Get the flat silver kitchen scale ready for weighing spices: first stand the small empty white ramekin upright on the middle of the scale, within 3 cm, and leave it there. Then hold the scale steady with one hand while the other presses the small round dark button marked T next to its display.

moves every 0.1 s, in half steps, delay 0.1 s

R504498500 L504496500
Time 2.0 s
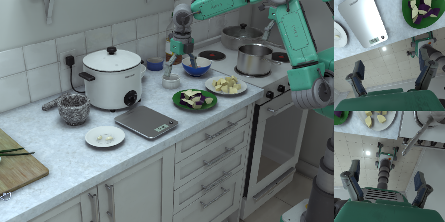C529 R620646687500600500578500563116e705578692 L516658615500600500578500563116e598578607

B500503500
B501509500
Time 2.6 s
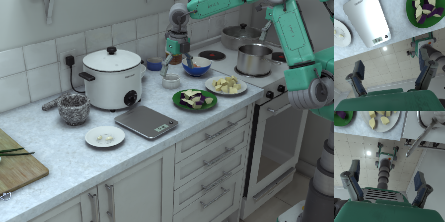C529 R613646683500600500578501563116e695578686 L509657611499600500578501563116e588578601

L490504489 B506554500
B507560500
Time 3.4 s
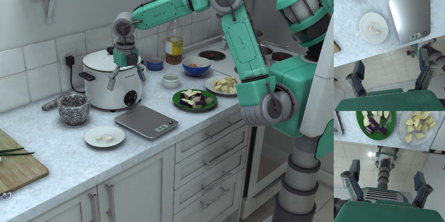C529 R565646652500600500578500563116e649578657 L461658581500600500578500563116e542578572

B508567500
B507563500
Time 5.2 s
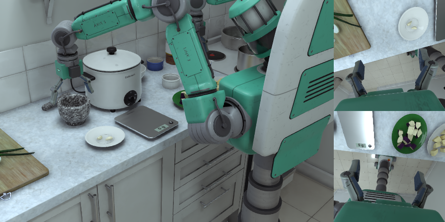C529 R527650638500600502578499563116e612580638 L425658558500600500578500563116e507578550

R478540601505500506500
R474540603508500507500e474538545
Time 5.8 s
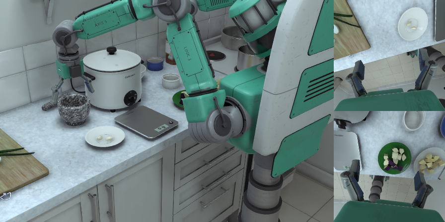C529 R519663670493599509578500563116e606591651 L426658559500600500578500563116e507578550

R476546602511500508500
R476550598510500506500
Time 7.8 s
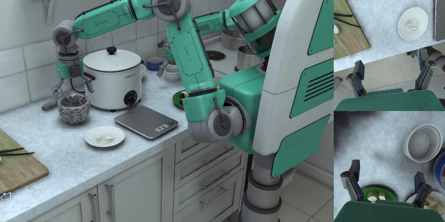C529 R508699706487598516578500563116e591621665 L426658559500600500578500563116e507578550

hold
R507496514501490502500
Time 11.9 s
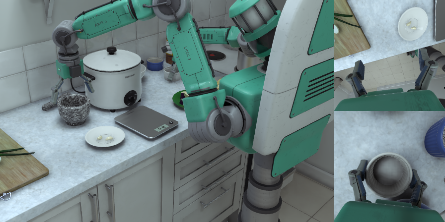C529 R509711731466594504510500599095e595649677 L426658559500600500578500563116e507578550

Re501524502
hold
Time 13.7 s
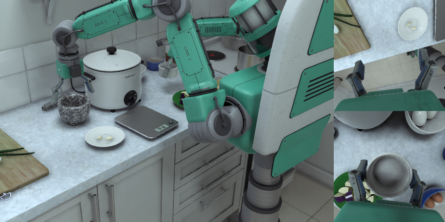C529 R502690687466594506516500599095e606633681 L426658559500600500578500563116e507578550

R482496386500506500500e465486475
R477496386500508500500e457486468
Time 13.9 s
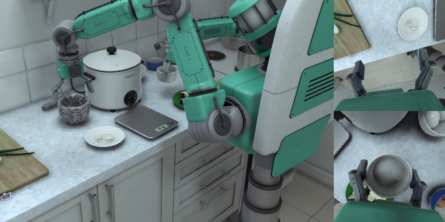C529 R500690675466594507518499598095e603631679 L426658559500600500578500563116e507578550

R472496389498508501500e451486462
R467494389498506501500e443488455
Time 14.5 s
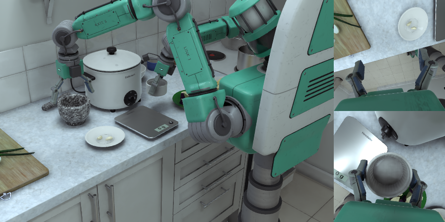C529 R488690639468594509526500597095e587626664 L426658559500600500578500563116e507578550

R465502392e441508434
R468512402498502501500e444522439
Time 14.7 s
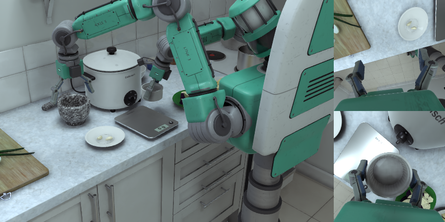C529 R485691630468594509527500596095e581627657 L426658559500600500578500563116e507578550

R474530419e452534450
R483548446e463542467
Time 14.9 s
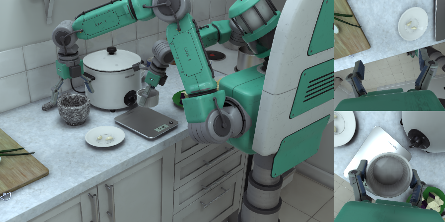C529 R481694621468594509527500596095e576629652 L426658558500600500578500563116e507578550

R494562471e475540482
R501556493e485534492
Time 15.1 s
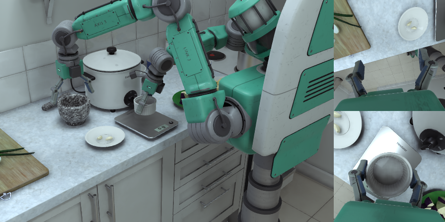C529 R480700618468594509527500596095e573633650 L425658558500600500578500563116e507578550

R504542500e489528497
R504524500e492522497
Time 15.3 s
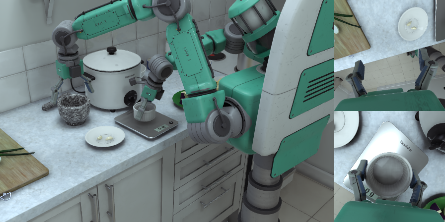C529 R480706618467594509527501596095e573636650 L426658559500600500578500563116e508578550

R504508500
hold
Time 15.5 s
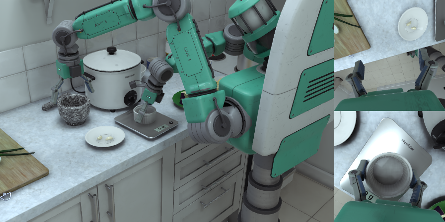C529 R480707618467594509527501596095e572637650 L426658559500600500578500563116e508578550

R504498500
hold
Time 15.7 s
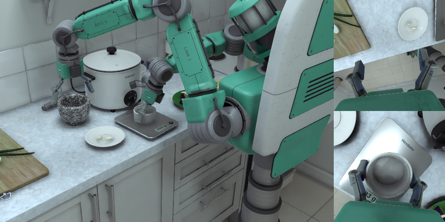C529 R480707618467594509527500596095e572637650 L426658559500600500578500563116e508578550

R504498500500500500521
hold
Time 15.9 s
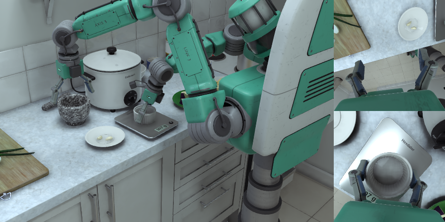C529 R480707618467594509527500596095e572636650 L426658559500600500578500563116e508578550

hold
hold
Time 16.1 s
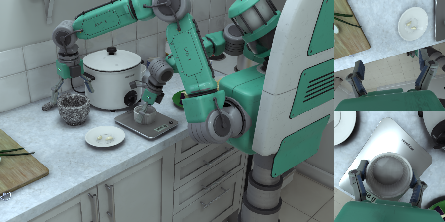C529 R480707618467594509527500596095e572636650 L426658559500600500578500563116e507578550

hold
hold
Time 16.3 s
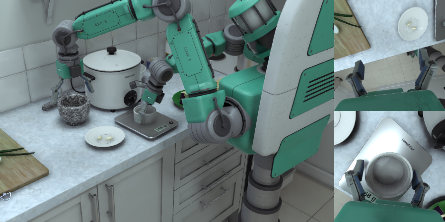C529 R480707618467594509527500596116e572637650 L426658559500600500578500563116e507578550

hold
hold
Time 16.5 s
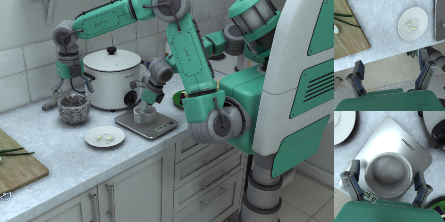C529 R480707618467594509527500596116e572637650 L426658559500600500578500563116e507578550

R502488499 L511500503500500500460
R502470499 L526506511501502502460
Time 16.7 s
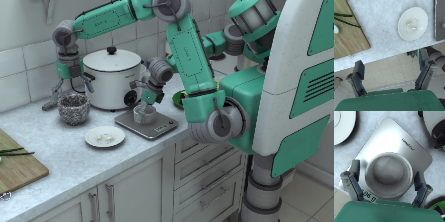C529 R480707618467594509527500596116e572636650 L426658559500600500578500563116e508578550

R504452500500502500500 L548516523504504503460
R509442500499504498500 L569526534506508504500
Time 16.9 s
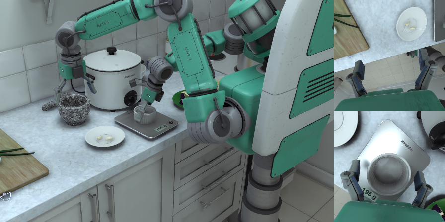C529 R480702618468594509527500596116e573634650 L430660561499600501579500562116e511577551

R516444496498510496460 L583534543506510504500
R527452495495516494460e504484498 L586538546507512505460e553492511
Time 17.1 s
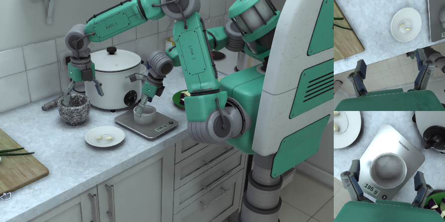C529 R481697618469595509530501595116e574630649 L438664565498600503581500559086e517576552

R538466494493522490460 L589538546510514506460e553492507
R544480493491526487500 L589538546512514505460e549492499
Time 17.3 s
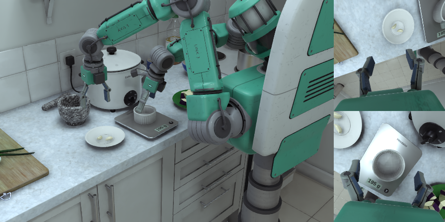C529 R484693617473596509537502593116e575629650 L447669570496600506584500555076e524575552

R547488491492530484500 L591538545512516505460e542492494
R549494490490530485460 L588540545512516505460e538494492
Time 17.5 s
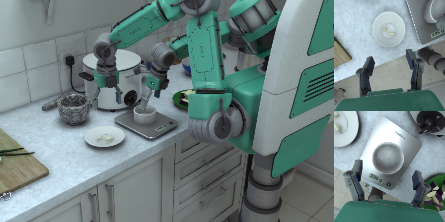C529 R489692616479597509547502588086e576627650 L456673575494599511586499550063e530574552

R547496491490530485460 L588540545512516505460
R547498491490530485460 L586542546512514505462
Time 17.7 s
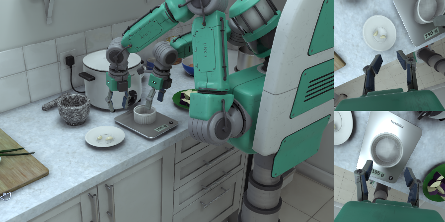C529 R495692615486599506558503581063e577626651 L467679581493598516590500544036e534573550

R547498491492530484460 L584546545509514504500e497490477
R552500491492530484460 L580552542509514504500
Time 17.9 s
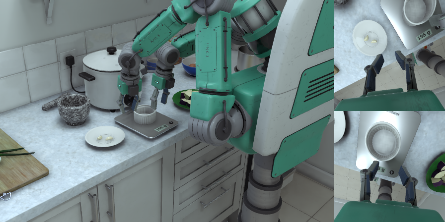C529 R500692614492600505567502574028e577625652 L475684585492598519592500540000e536572548

R551506490490528485468 L571556538509512504500
R547512491492524488500 L558558531508508503500
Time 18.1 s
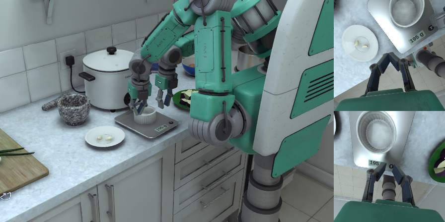C529 R503693613496600503573501569000e579625653 L480689588491597522593501537000e533572547

R538522494494518492500e507514519 L544562525505506502500
R521530496e500522513 L532566518
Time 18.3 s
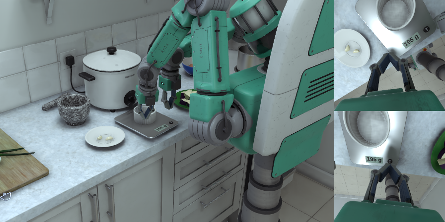C529 R507695613499600501577500563000e580625655 L485695591491597524594501535000e528573548

R508530498 L520564512
L513554507
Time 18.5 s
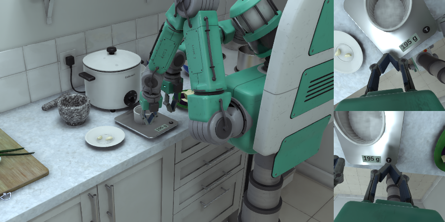C529 R508699613500600500578500563000e579627656 L487703592491597524594501534000e520575550

R504502498 L510540502
L510528502
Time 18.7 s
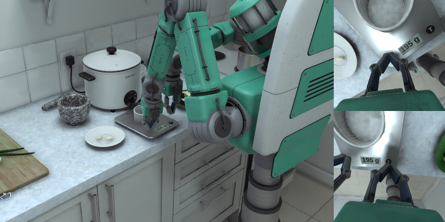C529 R508699613500600500578500563000e579628656 L488707593491597524594500534000e513577552

L507518501
hold
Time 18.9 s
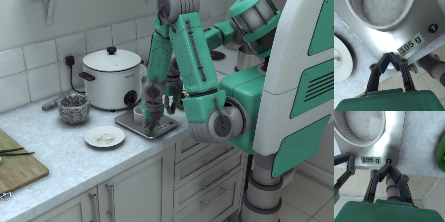C529 R508699612500600500578500563000e579627656 L488709593491597524594500534000e510578552

L503506501
hold
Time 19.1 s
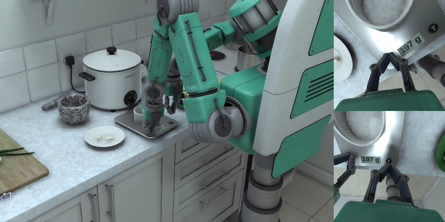C529 R508699612500600500578500563000e579628656 L488709593491597524594501534000e510578552

hold
hold
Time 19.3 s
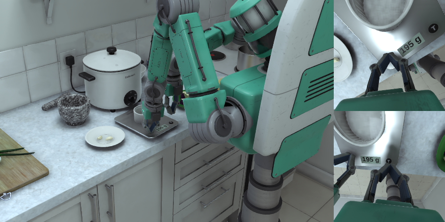C529 R508699612500600500578500563000e579628656 L488709593491597524594501534000e510578552

hold
R499498503
R497498504
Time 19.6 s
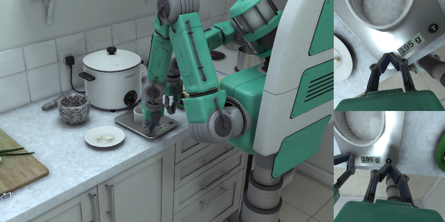C529 R508699613500600500578500563000e579628656 L488709593491597524594501534000e510578552

hold
hold
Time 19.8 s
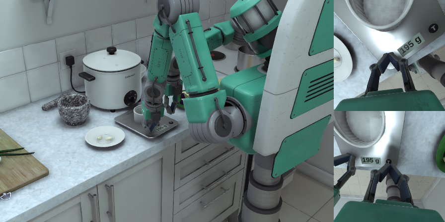C529 R508699613500600500578500563000e579628656 L488709593491597524594501534000e511578552

hold
R507514496
R510532493
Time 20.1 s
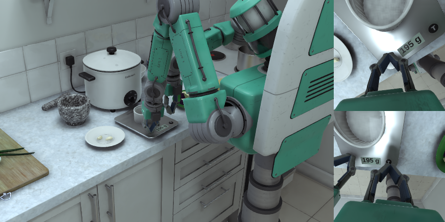C529 R508700613500600500578500563000e579628656 L488709593491597524594501534000e510578552

R509542491
R506540495e491524500
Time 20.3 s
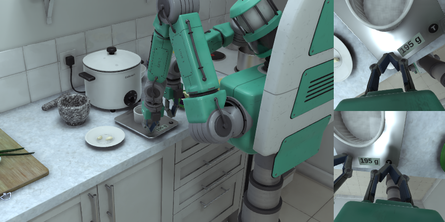C529 R509705612500600500578500563000e578630656 L488709593491597524594501534000e511578552

R504534498e488526499
R503526501e491522500
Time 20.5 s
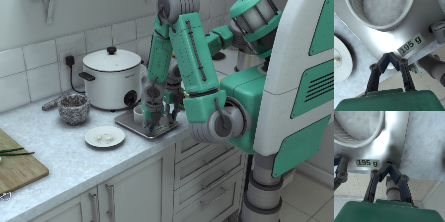C529 R509710611500600500578500563000e578632656 L488709593491597524594501534000e511578552

R503512501500500500500
R503504501
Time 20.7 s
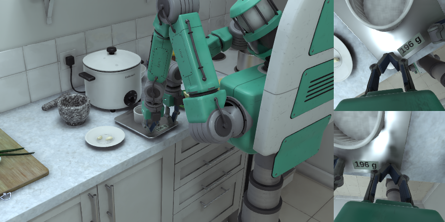C529 R509710611500600500578500563000e577633656 L488709593490597524594501534000e510578552

R503490501
R503472501
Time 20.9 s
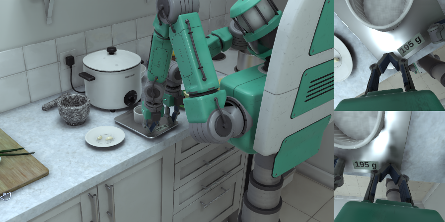C529 R509709611500600500578500563000e578632656 L488709593491597524594501534000e510578552

R503452501
R502444499e509478500
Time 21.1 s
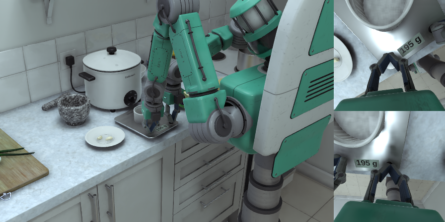C529 R509705611500600500578500563000e578630656 L488709593491597524594501534000e510578552

R500460500
hold
